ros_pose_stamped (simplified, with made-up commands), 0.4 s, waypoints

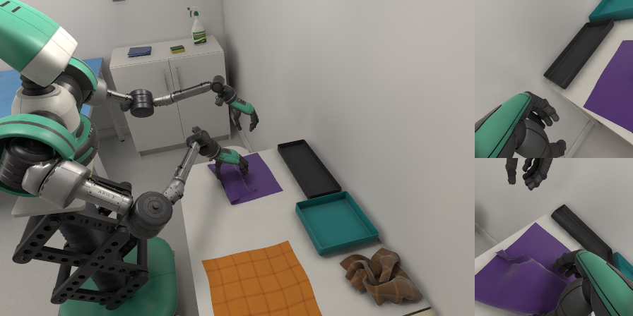R 543 15 36, 1 0 -100, 99 15 1, 81, tips 15 -1 124, 21 95 125, 4 95 125, -13 95 122, -28 95 107. L 658 216 89, -1 0 -100, -94 34 0, 31, tips 15 -24 124, 21 -70 125, 4 -70 125, -12 -71 121, -28 -73 109. Base. Camera 403 -846 802, 15 77 -63, 97 -24 -5
right_pose: {position: {x: 0.5426, y: 0.0147, z: 0.0359}, orientation: {x: 0.653, y: 0.757, z: 0.004, w: 0.001}}
right_gripper: {position: 0.0806}
right_thumb: {thumb_x: 0.0150, thumb_y: -0.0009, thumb_z: 0.1244}
right_index: {index_x: 0.0209, index_y: 0.0947, index_z: 0.1253}
right_middle: {middle_x: 0.0036, middle_y: 0.0947, middle_z: 0.1252}
right_ring: {ring_x: -0.0127, ring_y: 0.0949, ring_z: 0.1216}
right_little: {little_x: -0.0275, little_y: 0.0954, little_z: 0.1069}
left_pose: {position: {x: 0.6584, y: 0.2160, z: 0.0893}, orientation: {x: 0.573, y: -0.820, z: -0.002, w: 0.002}}
left_gripper: {position: 0.0313}
left_thumb: {thumb_x: 0.0147, thumb_y: -0.0238, thumb_z: 0.1243}
left_index: {index_x: 0.0210, index_y: -0.0701, index_z: 0.1253}
left_middle: {middle_x: 0.0039, middle_y: -0.0701, middle_z: 0.1251}
left_ring: {ring_x: -0.0125, ring_y: -0.0706, ring_z: 0.1214}
left_little: {little_x: -0.0277, little_y: -0.0727, little_z: 0.1092}
base: {forward: 0.0000, left: 0.0000, turn_left: 0.000}

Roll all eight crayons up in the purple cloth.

right_pose: {position: {x: 0.5422, y: 0.0149, z: 0.0569}, orientation: {x: 0.653, y: 0.757, z: 0.003, w: 0.001}}
right_gripper: {position: 0.0802}
right_thumb: {thumb_x: 0.0146, thumb_y: -0.0008, thumb_z: 0.1244}
right_index: {index_x: 0.0208, index_y: 0.0951, index_z: 0.1252}
right_middle: {middle_x: 0.0036, middle_y: 0.0946, middle_z: 0.1252}
right_ring: {ring_x: -0.0127, ring_y: 0.0950, ring_z: 0.1216}
right_little: {little_x: -0.0276, little_y: 0.0949, little_z: 0.1069}
left_pose: {position: {x: 0.6583, y: 0.2160, z: 0.0892}, orientation: {x: 0.573, y: -0.820, z: -0.002, w: 0.002}}
left_gripper: {position: 0.0314}
left_thumb: {thumb_x: 0.0148, thumb_y: -0.0235, thumb_z: 0.1243}
left_index: {index_x: 0.0210, index_y: -0.0697, index_z: 0.1253}
left_middle: {middle_x: 0.0039, middle_y: -0.0700, middle_z: 0.1251}
left_ring: {ring_x: -0.0124, ring_y: -0.0704, ring_z: 0.1213}
left_little: {little_x: -0.0277, little_y: -0.0725, little_z: 0.1093}
base: {forward: 0.0000, left: 0.0001, turn_left: 0.000}
